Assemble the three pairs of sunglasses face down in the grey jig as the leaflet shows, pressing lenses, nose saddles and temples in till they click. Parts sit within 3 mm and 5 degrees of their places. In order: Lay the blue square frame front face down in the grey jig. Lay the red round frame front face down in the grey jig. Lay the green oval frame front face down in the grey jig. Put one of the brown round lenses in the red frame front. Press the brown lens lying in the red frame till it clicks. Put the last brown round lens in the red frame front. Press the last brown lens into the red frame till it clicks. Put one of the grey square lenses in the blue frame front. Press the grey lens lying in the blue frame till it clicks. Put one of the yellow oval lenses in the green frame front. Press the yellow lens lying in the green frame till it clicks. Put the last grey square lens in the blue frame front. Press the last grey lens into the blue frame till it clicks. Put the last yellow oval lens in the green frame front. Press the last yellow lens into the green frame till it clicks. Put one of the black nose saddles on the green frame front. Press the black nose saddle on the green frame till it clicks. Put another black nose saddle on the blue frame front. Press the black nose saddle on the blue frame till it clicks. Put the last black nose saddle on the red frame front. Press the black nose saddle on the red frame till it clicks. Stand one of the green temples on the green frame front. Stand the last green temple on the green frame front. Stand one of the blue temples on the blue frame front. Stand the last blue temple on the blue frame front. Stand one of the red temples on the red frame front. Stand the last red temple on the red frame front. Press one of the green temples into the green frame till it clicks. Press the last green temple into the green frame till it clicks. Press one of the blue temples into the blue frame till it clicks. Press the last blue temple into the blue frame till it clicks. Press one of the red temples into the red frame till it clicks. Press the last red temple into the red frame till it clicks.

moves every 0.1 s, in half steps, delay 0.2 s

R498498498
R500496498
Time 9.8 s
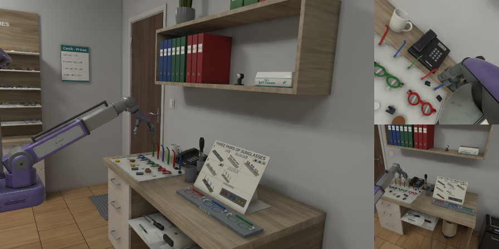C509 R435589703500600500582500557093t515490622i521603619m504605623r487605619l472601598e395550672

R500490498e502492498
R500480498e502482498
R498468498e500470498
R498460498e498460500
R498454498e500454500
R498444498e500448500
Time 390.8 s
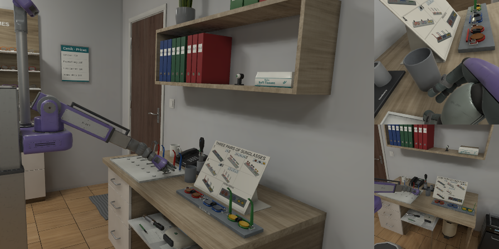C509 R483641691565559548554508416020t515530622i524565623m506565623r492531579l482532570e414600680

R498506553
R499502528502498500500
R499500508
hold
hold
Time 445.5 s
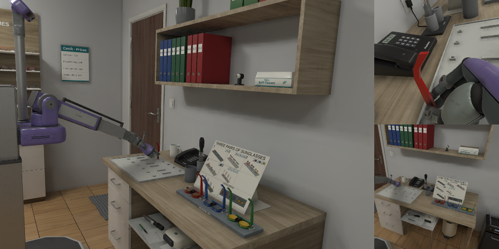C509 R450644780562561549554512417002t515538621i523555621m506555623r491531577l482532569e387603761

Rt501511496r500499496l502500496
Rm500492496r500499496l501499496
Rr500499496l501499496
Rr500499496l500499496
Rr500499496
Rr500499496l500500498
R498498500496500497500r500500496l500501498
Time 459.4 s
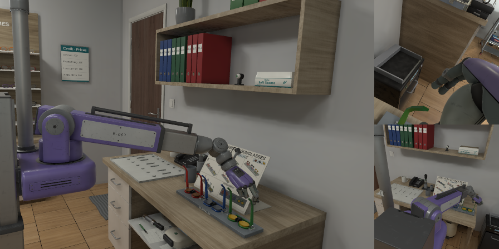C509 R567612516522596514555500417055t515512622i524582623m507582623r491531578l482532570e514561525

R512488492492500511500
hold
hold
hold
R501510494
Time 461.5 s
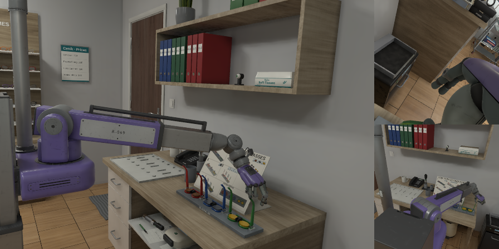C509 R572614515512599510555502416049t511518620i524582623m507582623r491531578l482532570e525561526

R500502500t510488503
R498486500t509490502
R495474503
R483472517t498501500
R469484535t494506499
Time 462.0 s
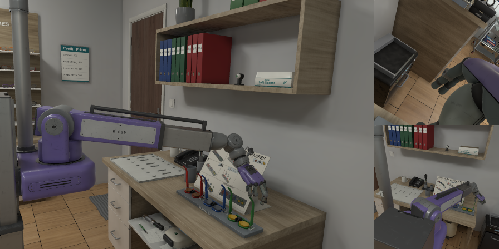C509 R572612515512599510554501416061t522506623i524582623m507582623r491531578l482532570e523559526

R450494560t493507499
R437498580
R428498591
R431498587
R444498571
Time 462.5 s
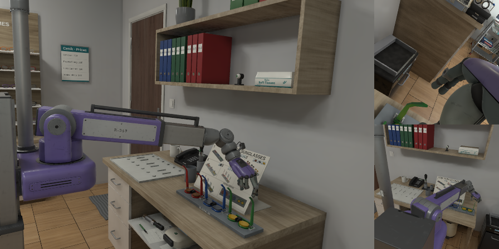C509 R562609528514599508554499416055t515512622i524582623m507582623r491531578l482532570e512557539

R458498551
R477500526
hold
hold
hold
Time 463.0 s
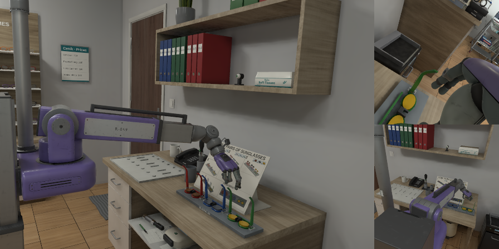C509 R552609541514599508554499416055t515512622i524582623m507582623r491531578l482532570e504557548

R507508497
R511516494
R509522494
R505520497
R504514503
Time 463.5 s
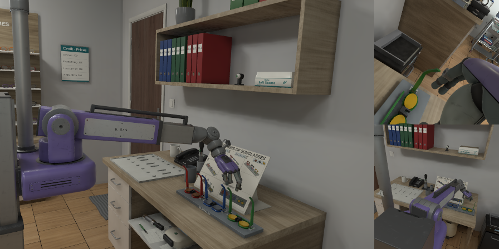C509 R553612541514599509554500416055t515512622i524582623m507582623r491531578l482532570e506559548

R504506509
R504502513
R505504515500500502500t501499500
R506510511
R505518505500500500500
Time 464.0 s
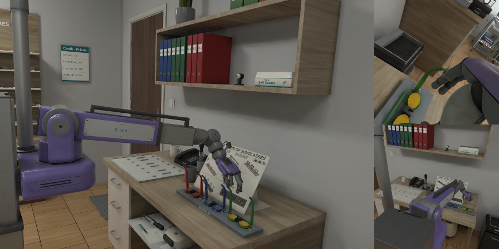C509 R554613543513599509554500416054t514514622i524582623m507582623r491531578l482532570e507561549

R504524503
R506526503t502496501
R505526505t502493502
R506524503t503491503
Rt500499501
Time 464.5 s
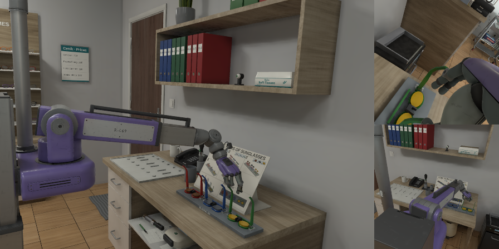C509 R555617544512599510554502416054t515513622i524582623m507582623r491531578l482532570e508563550

R498494498t499501500
R494482497
R493470495
R493460495t500501500
R492458497
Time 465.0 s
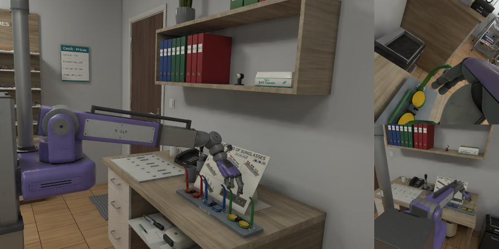C509 R555615544513599509554500416056t515512622i524582623m507582623r491531578l482532570e508562550

R479470512
R466486528
R459494535
R462496532
R476498520
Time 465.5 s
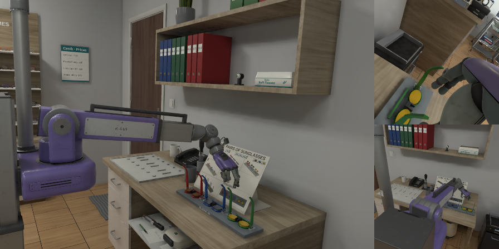C509 R549609548513599509554500416055t515512622i524582623m507582623r491531578l482532570e503557553

R488500508
hold
hold
R500498498
R508498487
R523498466
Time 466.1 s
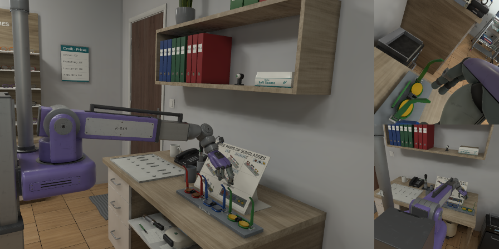C509 R546609551513599509554500416055t515512622i524582623m507582623r491531578l482532570e500557556

R534498449
R536498446
R528498458
R515498476
hold
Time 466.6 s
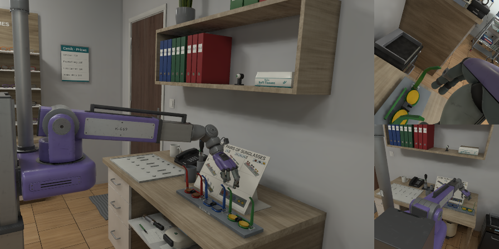C509 R553609542513599509554501416055t515512622i524582623m507582623r491531578l482532570e506557548

hold
hold
R498510500498500500500
R498522500
R500526500
R500520500
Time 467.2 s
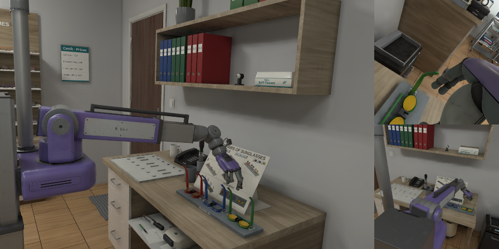C509 R554610540513599508554500416055t515512622i524582623m507582623r491531578l482532570e506559547

R501510504
R502504511
R503504515t501499500
R505506515t502499500
R506516511
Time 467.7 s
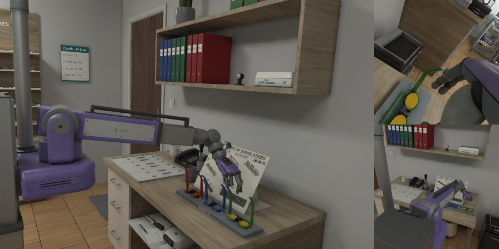C509 R554613542513599508554500416054t513514622i524582623m507582623r491531578l482532570e507561549

R507524507t503498501
R507530505t504496501
R507534505t506494502
R507534505t507493503
R508534503t508491504
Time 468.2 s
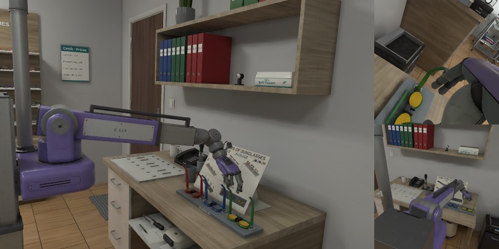C509 R554614543512599510555501416050t511518620i524582623m507582623r491531578l482532570e508561550

Rt509489504
R508530503t510488504
R504518501t511487504
R500502500t511487504
R498486500t511488503
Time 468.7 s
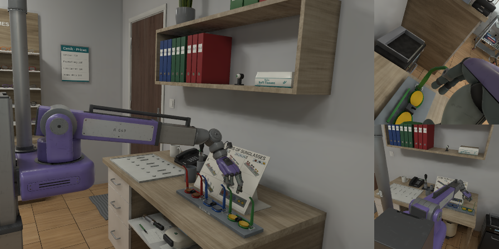C509 R555614543511599511555503416051t512517620i524582623m507582623r491531578l482532570e509561549

R494474501t508493501
R479472512t499502500
R465482526t494507499
R459494535498500498500t493508498
R461498534
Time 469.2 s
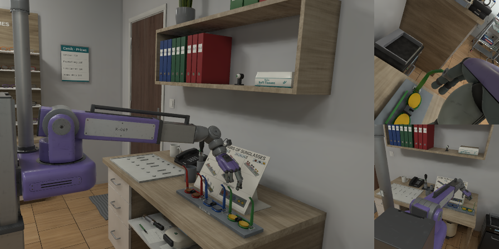C509 R552609545513599509554500416062t521505624i524582623m507582623r491531578l482532570e504557552

R476500522
Rt499501500
hold
hold
R498498498
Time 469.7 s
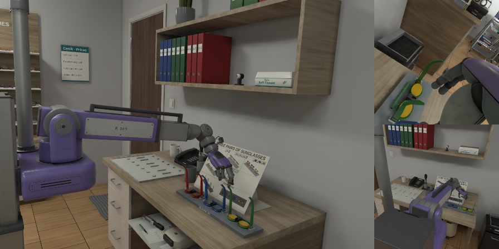C509 R546609551514599508554499416055t515513622i524582623m507582623r491531578l482532570e500557556

R498498498
hold
R499498496
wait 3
R505508495
R510518490502500500500
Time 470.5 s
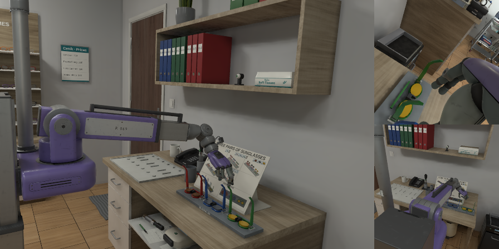C509 R546609550513599508554499416055t515513622i524582623m507582623r491531578l482532570e499557555

R510524490
R505522495
R501514504
R502506511
R505504515
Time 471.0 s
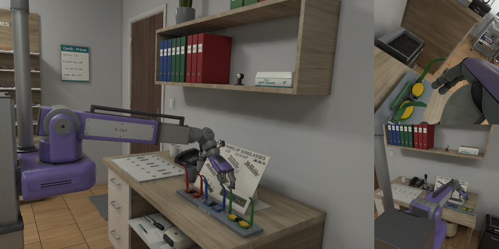C509 R548613549513599509554500416054t514513622i524582623m507582623r491531578l482532570e501561554

R505506517
R506514513t503498501
R506524509
R507532505
R509536504t507496501
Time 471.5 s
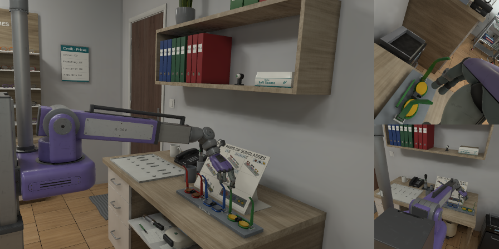C509 R548613552512599510555501416053t511515621i524582623m507582623r491531578l482532570e503561557

R509536504t508495502
Rt509493503
hold
R506530503t510488504
R502518502t510487504
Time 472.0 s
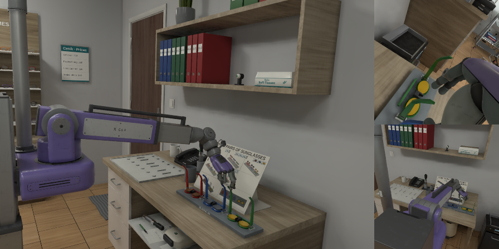C509 R549614552511599511555503417048t512519619i524582623m507582623r491531578l482532570e504561556

R498502500t511486504
R498486498t510487504
R496472501t507491502
R485472518t498501500
R469484537t493507499
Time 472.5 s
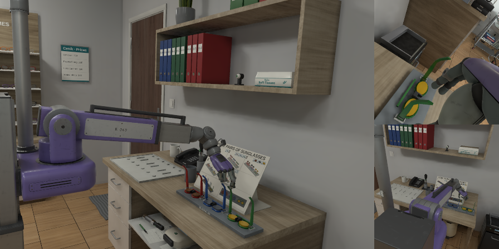C509 R548611552512599510555501416063t523504624i524582623m507582623r491531578l482532570e502559557

R450494560t493507498
R437498580t496505499
R431498589t498502499
R433498587
R445498569
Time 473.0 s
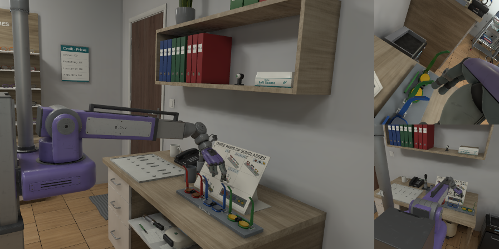C509 R537609567514599508554500416055t515512622i524582623m507582623r491531578l482532570e492557570

R460498550
R479500527
hold
hold
hold
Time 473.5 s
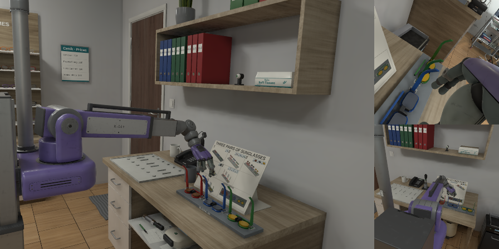C509 R528609579514599508554500416055t515512622i524582623m507582623r491531578l482532570e485557579

hold
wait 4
R501510494
R503520492
R503524492
R501520496
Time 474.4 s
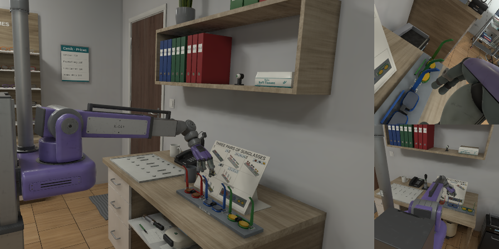C509 R528610578513599509554500416055t515512622i524582623m507582623r491531578l482532570e485559578

R504510501
R509504508
R514504511
R514506513t502499501
R510514510
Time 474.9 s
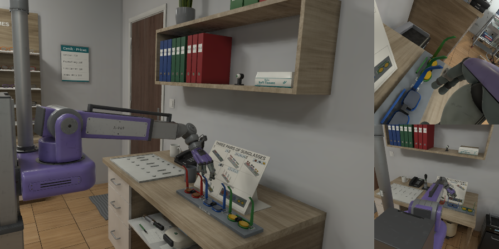C509 R530613579513599509554500416054t513514621i524582623m507582623r491531578l482532570e487561579

R509524508498500500500
R507532505t505497502
R509536506t506495502
R509536504t507494502
R509536504t508493503
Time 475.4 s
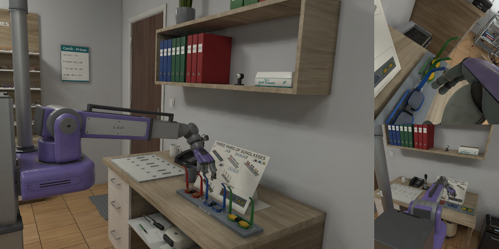C509 R531613580512599510555502416051t511516621i524582623m507582623r491531578l482532570e489561580

Rt509492503
R506532503t510491503
R504518501t511490503
R500504500t511490503
R498486500t511491503
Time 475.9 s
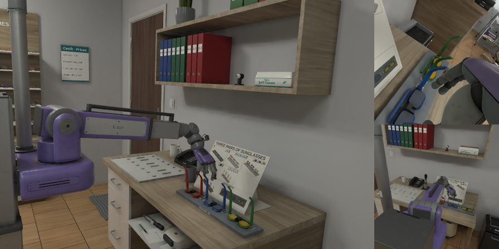C509 R531614580511599512555504417051t512516621i524582623m507582623r491531578l482532570e489561580

R494472501
R481472513t501500500
R467484526t494505499
R459496535t493506498
R461498534t495504499
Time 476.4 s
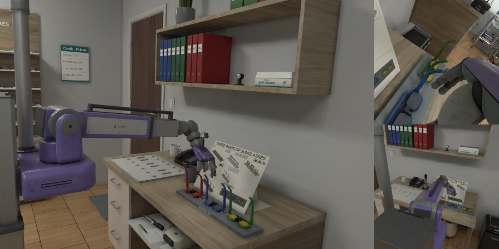C509 R529609582513599509555500416060t522507624i524582623m507582623r491531578l482532570e485557582

R474498520t497502499
hold
hold
hold
R499510496
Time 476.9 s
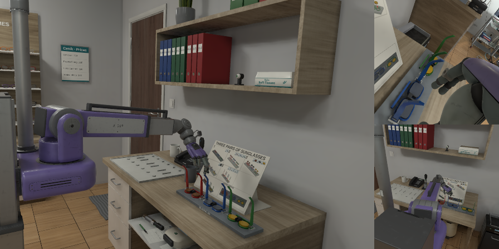C509 R523609587513599508554500416055t515513622i524582623m507582623r491531578l482532570e480557586

R499522494
R499526494502502500500
R501520496
R504510501
R509502506
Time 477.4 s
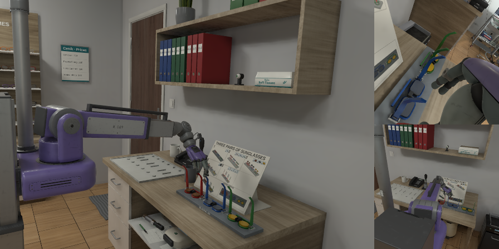C509 R522613587513599509554500416055t515513622i524582623m507582623r491531578l482532570e481561586

R512502510
R512504510
R509512508t501499501
R507522505498500500500t502498501
R508528503
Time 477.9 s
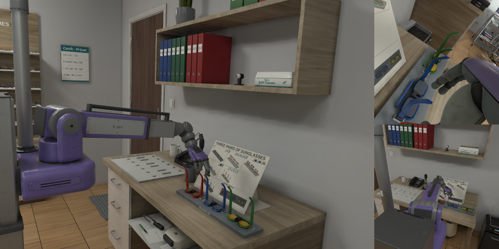C509 R525613589513599510554501416053t513515621i524582623m507582623r491531578l482532570e483561588

R508534503t503495502
R508532503t504493503
R508532503t505491503
Rt505489504
R506528503t506488504
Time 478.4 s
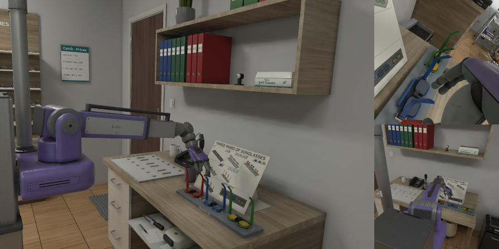C509 R525614589512599511554503416049t513519620i524582623m507582623r491531578l482532570e484561588

R502516502t506487504
R500500500t507487504
R498484500
R494470501t503493501
R483472515t499501499
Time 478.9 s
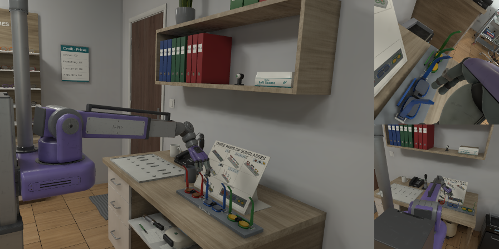C509 R525613589512599510554502416061t519506624i524582623m507582623r491531578l482532570e483560587

R469484535t496507498
R452494560t496507498
R439498578
R431498587t499502500
R433498587
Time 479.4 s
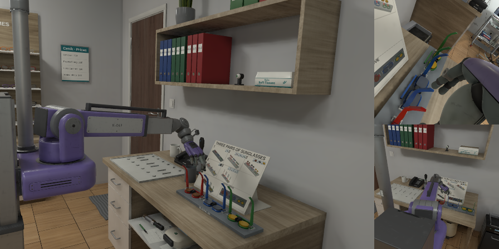C509 R516609599513599508554500416056t515512622i524582623m507582623r491531578l482532570e476557597

R445498569
R460498550
R479498525
hold
hold
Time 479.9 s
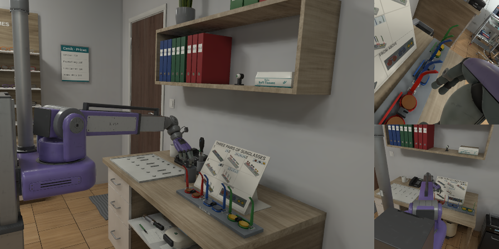C509 R505609615513599508554500416055t515512622i524582623m507582623r491531578l482532570e466557611

hold
R496510501
R493520503
R493524503500498500500
R498520500
R506512499
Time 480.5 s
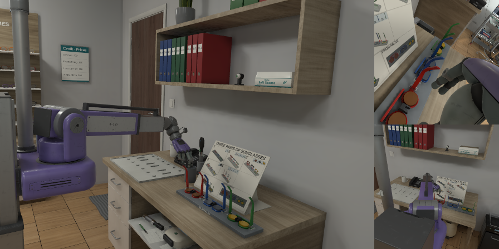C509 R504612616513599508554500416055t515512622i524582623m507582623r491531578l482532570e466560612

R512504500
R518502503
R518504503t501500500
R514512503500500500500
R510522502
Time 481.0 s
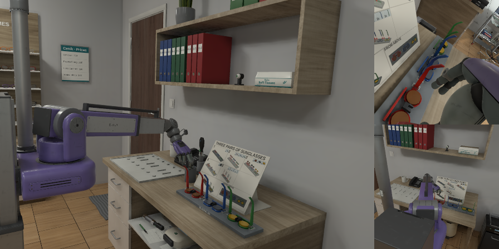C509 R506613617513599509555500416054t514513622i524582623m507582623r491531578l482532570e468561613

R508528503
R508532503t503496501
R508532503t504493503
R508530503t505491504
Rt506489504
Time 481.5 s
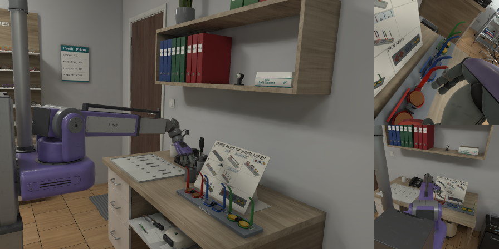C509 R507614617512599510555502416048t512519619i524582623m507582623r491531578l482532570e469562613

R508526501t506488504
R504514501t507487504
R500498498t508486504
R498482498t507487503
R494468497
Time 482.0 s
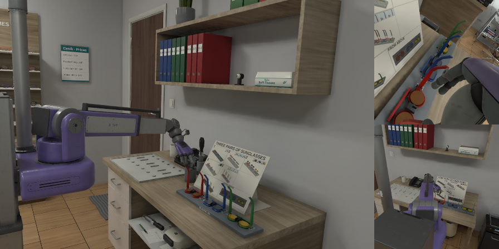C509 R507614617511599511555503417054t514514621i524582623m507582623r491531578l482532570e469561612

R483456503t499500500
R470452511t496507499
R453446522t496508499
R445440524t497506499
R449444523
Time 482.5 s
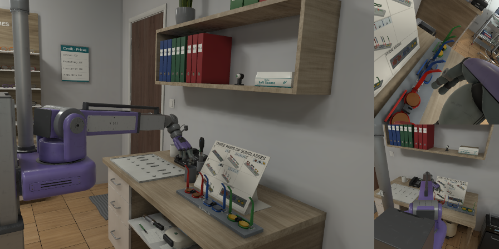C509 R503605619513599509555500416059t517508623i524582623m507582623r491531578l482532570e464553615

R461458515
R480478509
R492492501
hold
hold
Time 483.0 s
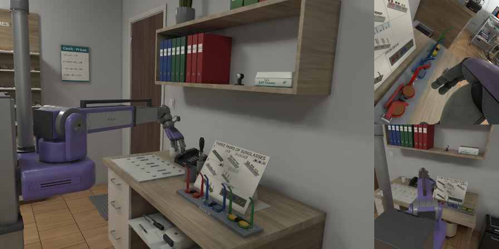C509 R493596623513599509554500416055t515512622i524582623m507582623r491531578l482532570e457546618

hold
hold
hold
hold
hold
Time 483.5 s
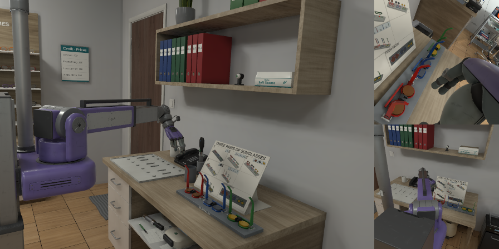C509 R493596623513599509555500416055t515512622i524582623m507582623r491531578l482532570e457546618

hold
hold
hold
hold
hold
